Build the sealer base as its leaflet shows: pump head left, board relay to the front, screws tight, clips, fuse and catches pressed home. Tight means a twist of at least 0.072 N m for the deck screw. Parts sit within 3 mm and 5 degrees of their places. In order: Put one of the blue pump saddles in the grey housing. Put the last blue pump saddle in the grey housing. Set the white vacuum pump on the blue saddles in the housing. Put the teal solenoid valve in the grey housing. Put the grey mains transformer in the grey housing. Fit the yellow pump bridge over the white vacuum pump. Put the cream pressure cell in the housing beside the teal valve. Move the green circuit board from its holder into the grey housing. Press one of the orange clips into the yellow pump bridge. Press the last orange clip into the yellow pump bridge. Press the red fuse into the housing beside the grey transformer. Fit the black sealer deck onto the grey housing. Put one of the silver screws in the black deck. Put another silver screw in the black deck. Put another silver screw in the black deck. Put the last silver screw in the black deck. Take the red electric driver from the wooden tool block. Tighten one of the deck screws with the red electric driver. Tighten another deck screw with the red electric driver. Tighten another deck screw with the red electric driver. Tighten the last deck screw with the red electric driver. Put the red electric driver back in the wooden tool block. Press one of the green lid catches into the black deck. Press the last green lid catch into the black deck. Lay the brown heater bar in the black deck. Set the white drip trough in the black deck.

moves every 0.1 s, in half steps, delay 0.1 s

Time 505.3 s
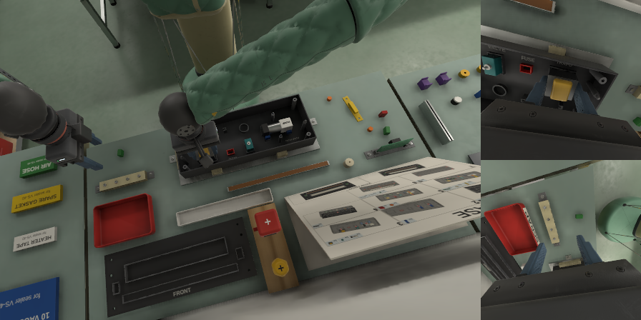C569 R395630309500600500475500597060e287578374 L458655318500600500403500475050e567559370

L501506504
L501510504
L501510503
L501508503
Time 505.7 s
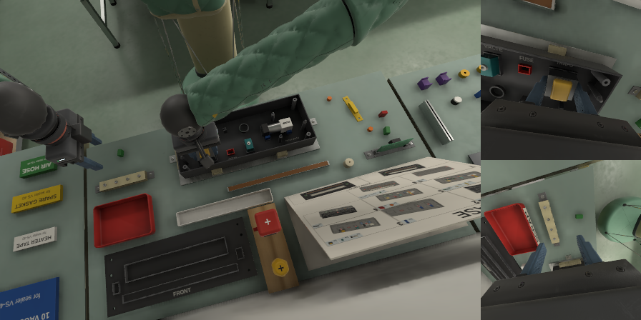C569 R395630309500600500475500597060e287578374 L458657318500600500403500475050e566561370

L501506503
L501502503
hold
hold
L501500503500500500511
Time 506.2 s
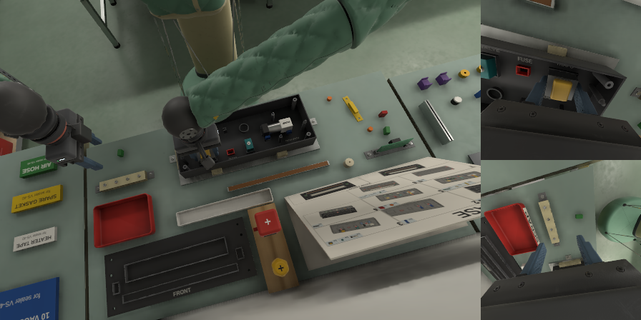C569 R395630309500600500475500597060e287578374 L458659318500600500403500475050e566562369

L501498503
hold
hold
hold
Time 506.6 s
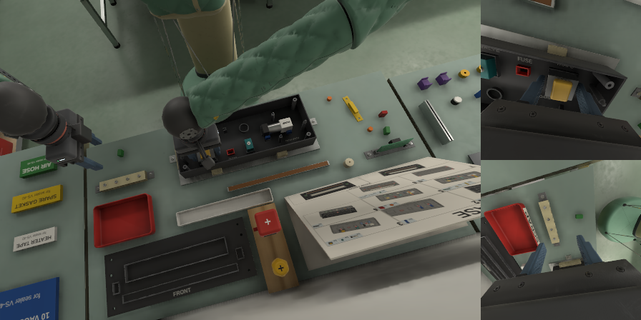C569 R395630309500600500475500597060e287578374 L458659318500600500403500475061e567562369

hold
L501476503
L505454504e497486501
L524432509e515474516
L549426518500498500500e540470536
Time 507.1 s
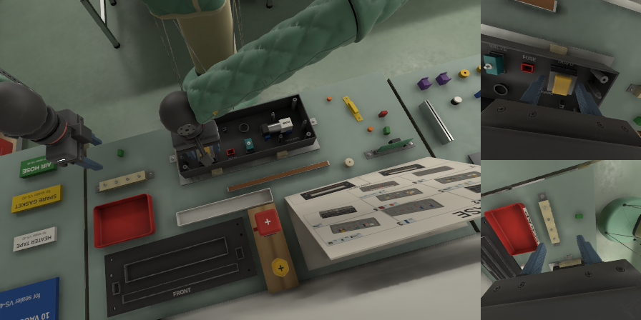C569 R395630309500600500475500597060e287577374 L459653318500600500403500475061e567560370

L583448530e566488554
L613472539500496500500e585504569
L625492543e593516578
L629498544502496501500e592518587
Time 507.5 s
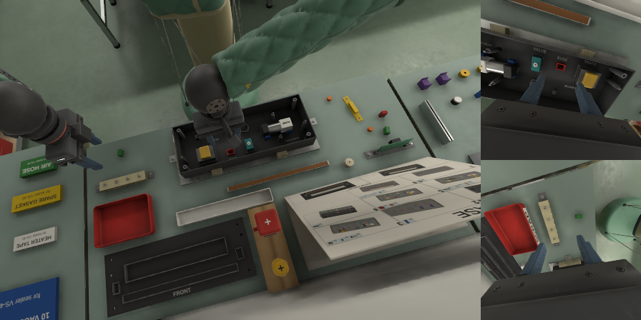C569 R395630309500600500475500597060e287578374 L478644325500600499404500473061e582555383

L625500543503496499500e585520588
L623498542501496498500e578526590
L626498546501496498500e577530598
L622496544500496500500e568532599
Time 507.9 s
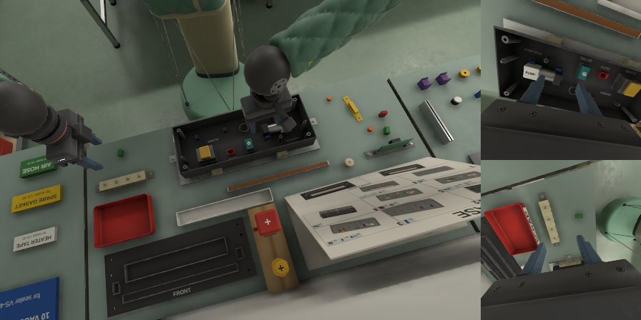C569 R396630309500600500476500597060e287578374 L505644334500600500404500470061e602559404

L627496544500496500500e564530606
L625498543501496498500
L624496545501494498500
L620496544
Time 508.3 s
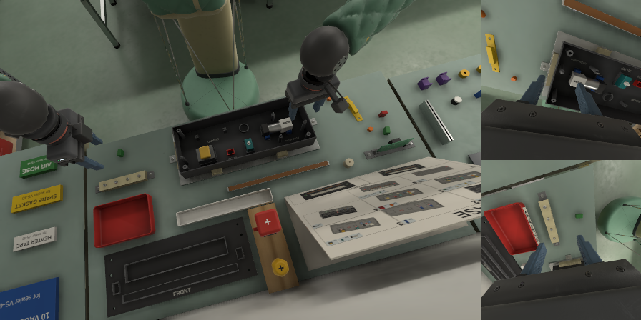C569 R396630309500600500476500597060e287578374 L532644343499600500405499468061e617566430

L622498544501496498500
L618500543501496498500e525536594
L617518540e522540591
L602536535501498498500e514538573
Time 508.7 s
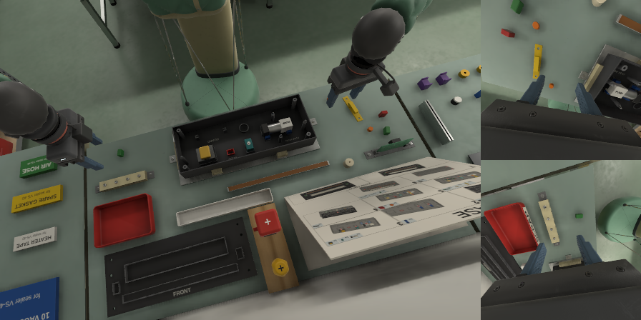C569 R396630309500600500475500597060e287578374 L558645352499600500406499465061e626576455

L566550524e506522536
L528550510501498498500e501508504
L508530503
L499506502
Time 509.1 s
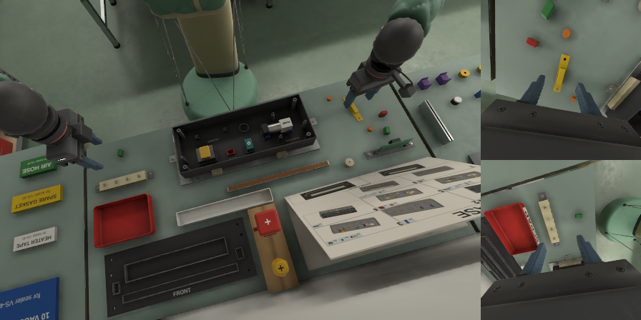C569 R396630309500600500476500597060e287578374 L570654356500600501407500464061e628582467

L499496504498500499500
L499496504
L497498501500500500467
L498514499500500500500
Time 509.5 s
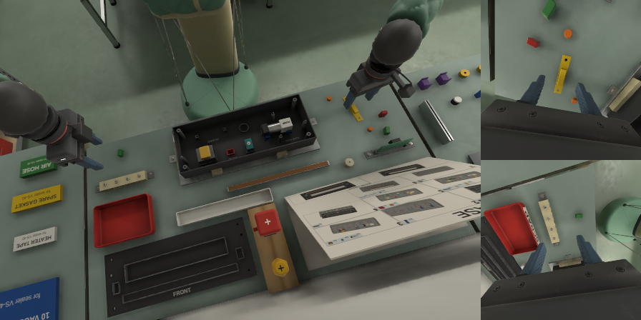C569 R396630309500600500475500597060e287578374 L571656356500600500407500463061e628583468

L498528499
L497532501
L497528503
L497514503498500499500
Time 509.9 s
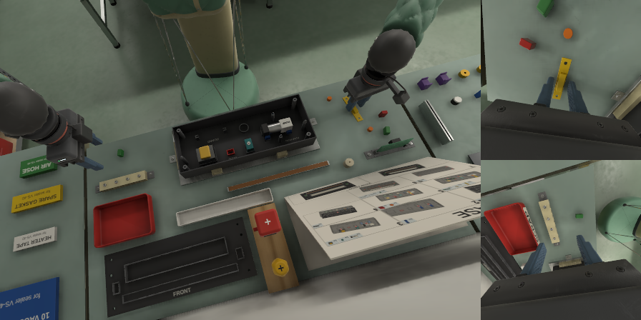C569 R396630309500600500475500597060e287578374 L571662356500600500407500463028e628583466

hold
hold
L499496502
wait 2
L497496501
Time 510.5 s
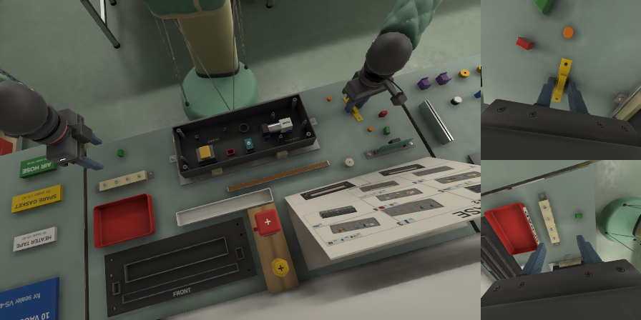C569 R396630309500600500475500597060e287578374 L570663356500600499407500463028e628583466

L495496502
hold
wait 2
L499496502500500500472
hold
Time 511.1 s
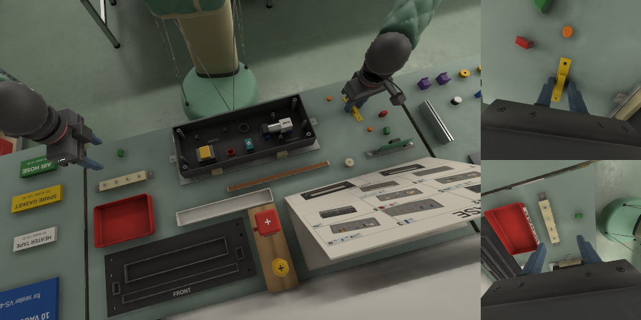C569 R396630309500600500475500597060e287578374 L570663356500600499407500463028e628583466

hold
hold
hold
hold
L497484501
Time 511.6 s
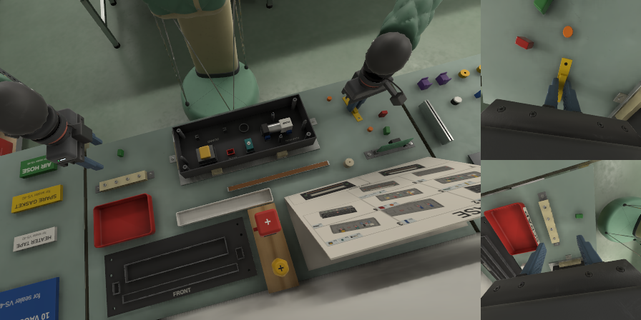C569 R396630309500600500475500597060e287578374 L570663356500600500407500463011e628583466

L497466501
L484444498500502500500
L458426491500504500500
L426424480500506500500
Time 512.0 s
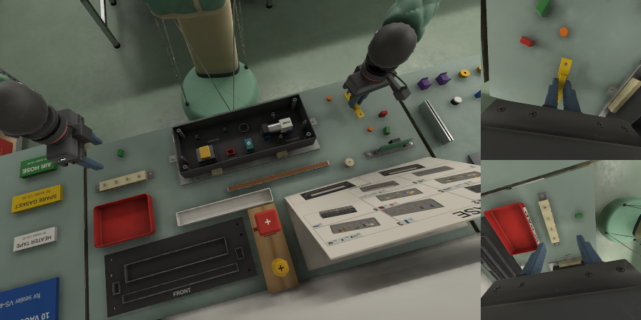C569 R396630309500600500476500597060e287578374 L568655355500600499407500464011e628583466

L399438472500506500500e480446403
L382462468502506501500
L378476467500508500500
L377486468500508500500
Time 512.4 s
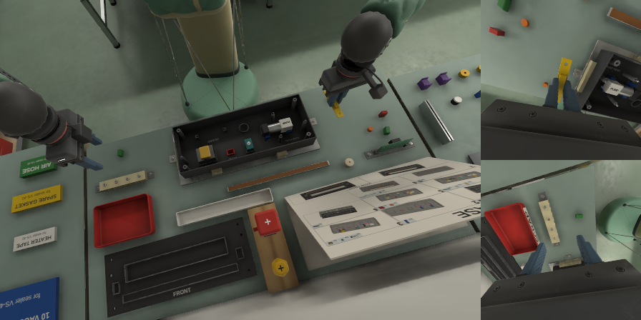C569 R395630309500600500476500597060e287578374 L547645349500600500405500468011e625574451

L377488468499508502500e449456375
L380492467499506502500e444458378
L384496468499506502500e439462382
L403506475e443480399
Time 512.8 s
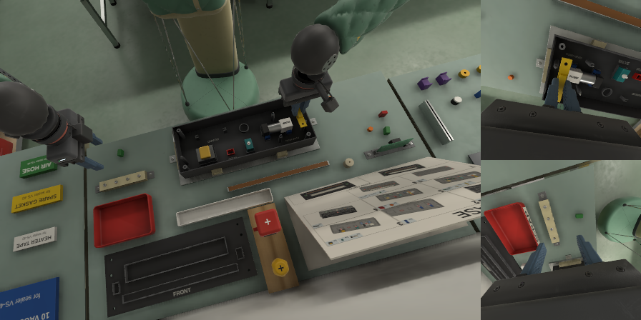C569 R396630309500600500475500597060e287578374 L522643342500600500404500473011e616564427

L439518486500502500500e459494430
L474520495
L494510500
hold
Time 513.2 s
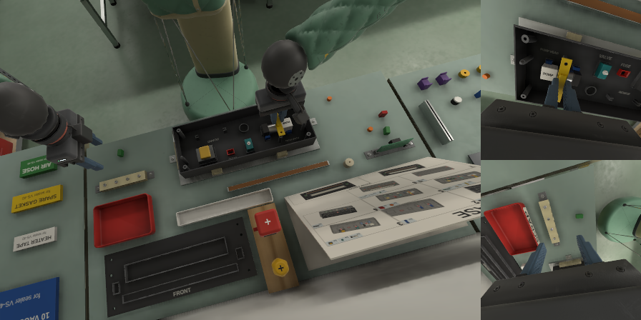C569 R396630309500600500475500597060e287578374 L510647339500600500403500475011e608562413

hold
hold
L497504501500502500500
L497510501
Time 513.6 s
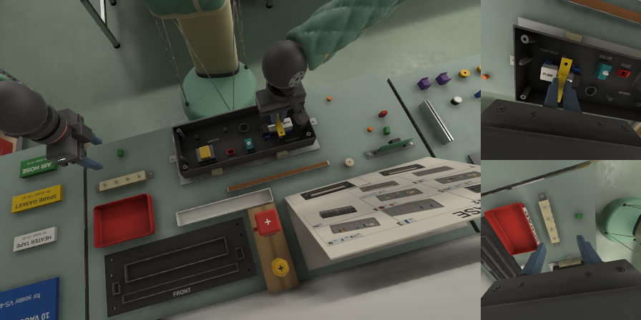C569 R396630309500600500476500597060e287578374 L510647338500600500403500475011e608562413

L497512501
L499512502
L499512502
L497512501
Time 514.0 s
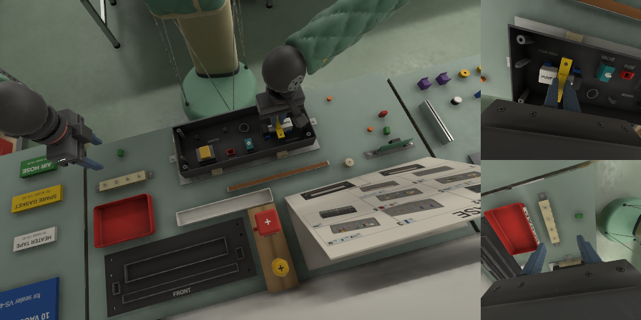C569 R396630309500600500475500597060e287578374 L510650338500600500403500476011e608563412

L497508501
L499500502
hold
hold
L499498502500500500529
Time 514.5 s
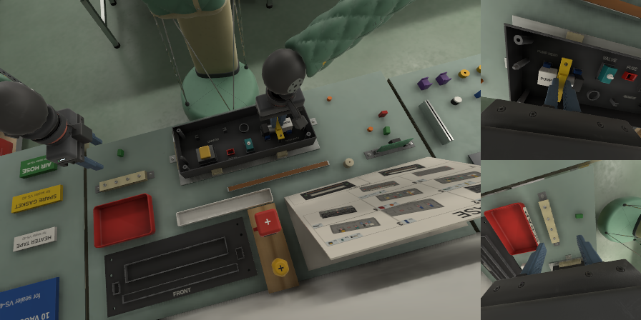C569 R396630309500600500475500597060e287578374 L510652338500600500403500476011e608564412

L497496501
hold
hold
hold
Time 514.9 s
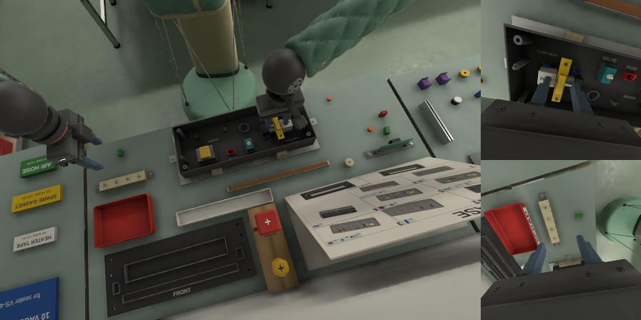C569 R396630309500600500476500597060e287578374 L510652338500600500403500476040e608564412

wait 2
L502480501500504500500
L510466497500510500500
L534466483500528500500
L561478467498546499500e509500516
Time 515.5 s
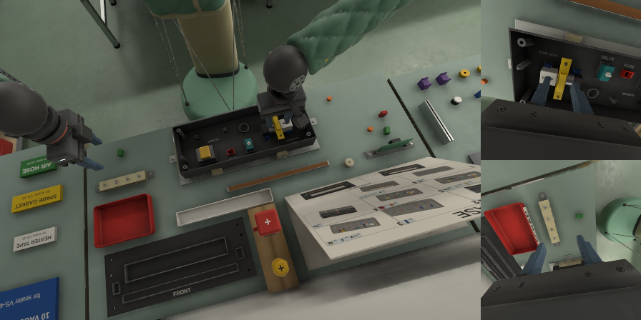C569 R396630309500600500475500597060e287578374 L511649338500600500402500479040e609563413

L574486461500558500500e509500516
L572490460500564500500
L567494462499566497500
L565496462499568497500
